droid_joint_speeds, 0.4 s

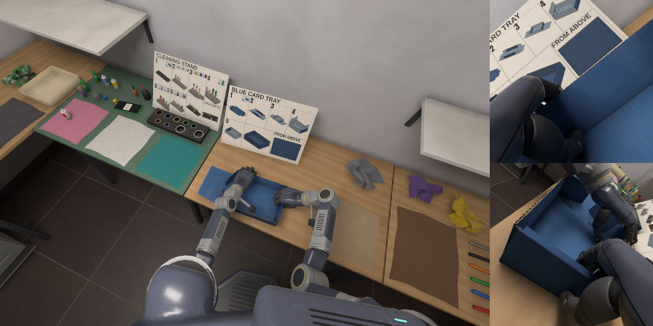R joints -37 31 49 68 24 -89 -91, 486 -14 25, 3 16 -99, 13 98 16, 11, tips 16 39 121, 21 65 125, 4 65 125, -12 65 121, -28 65 109. L joints 46 10 -53 75 48 -17 -43, 586 149 18, 50 -15 -85, -82 24 -52, 24, tips 17 -36 120, 21 -73 125, 4 -75 125, -12 -71 121, -27 -75 109. Torso joints 600. Base. Camera 96 121 1004, 50 7 -86, 21 -98 5

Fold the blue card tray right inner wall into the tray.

[-0.01, 0.00, 0.00, 0.00, 0.00, 0.00, 0.00, 1.00, 0.001, 0.000, 0.004, 0.000, 0.000, 0.000, 0.000, 0.000, 0.000, 0.000, 0.000, 0.000, 0.000, 0.000, 0.000, -0.03, -0.03, 0.08, 0.11, -0.18, -0.09, 0.15, 0.58, 0.001, 0.002, 0.002, 0.000, -0.004, 0.001, 0.000, 0.000, 0.000, 0.000, -0.003, 0.000, 0.000, 0.000, 0.000, 0.000, 0.000, 0.000, 0.000]
